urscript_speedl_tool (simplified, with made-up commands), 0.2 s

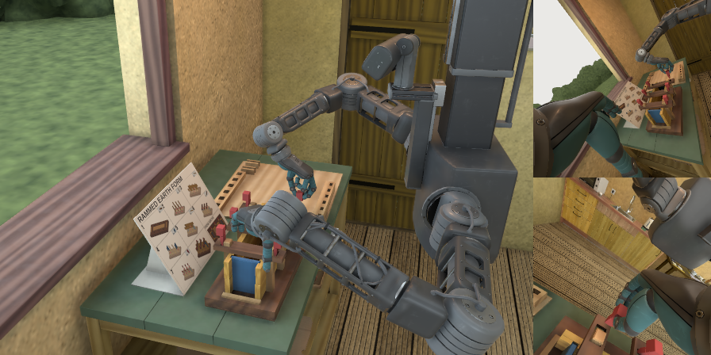R 111 853 1529, 0 100 0, 95 0 -31, 17, tips 15 30 124, 23 62 125, 6 63 124, -10 43 56. L -19 671 974, -11 96 24, 38 26 -89, 96, tips 15 12 123, 21 -106 124, 4 -106 125, -13 -107 122. Base. Camera 1104, 0 46 89, 100 0 0

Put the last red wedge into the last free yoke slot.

right: speedl(in_tool([0.014, -0.017, 0.066, 0.13, 0.11, 0.04]), a=5)
right: rq_move(249)
right: set_thumb([0.000, 0.000, 0.000])
right: set_index([0.000, 0.000, 0.000])
right: set_middle([0.000, 0.000, 0.000])
right: set_ring([0.000, 0.000, 0.000])
left: speedl(in_tool([0.000, 0.000, 0.000, 0.00, 0.00, 0.00]), a=5)
left: rq_move(0)
left: set_thumb([0.000, 0.000, 0.000])
left: set_index([0.000, 0.000, 0.000])
left: set_middle([0.000, 0.000, 0.000])
left: set_ring([0.000, 0.000, 0.000])
set_base([0.000, 0.000, 0.00])
